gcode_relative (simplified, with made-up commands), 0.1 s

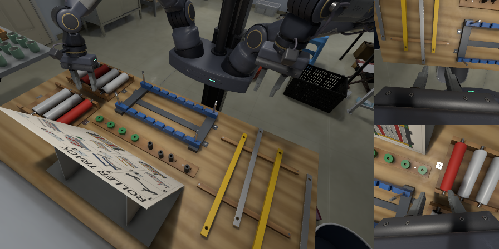R 596 -296 922, 21 10 -97, 42 -91 -1, 49. L 406 297 1060, 0 0 -100, 2 -100 0, 36. Camera 878 279 1372, -57 -27 -77, -50 86 7

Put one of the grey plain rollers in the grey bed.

T1 G91 G1 X14.9 Y-18.2 Z-6.1 A-0.3 B0.4 C-4.9 S48.9
